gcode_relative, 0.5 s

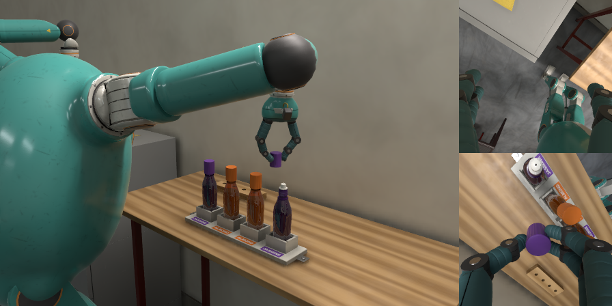R 412 -335 220, -3 3 -100, -80 60 4, 19, tips 0 -17 145, 12 19 146, -12 19 147. L 258 430 296, -1 0 -100, 49 -87 0, 126, tips 0 75 145, 12 -74 147, -12 -74 147. Base. Camera -402 -961 501, 69 67 -26, 70 -72 0

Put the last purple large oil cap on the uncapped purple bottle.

T1 G91 G1 X-50.4 Y-40.1 Z-1.4 A-0.1 B-0.1 C41.8 S4.2
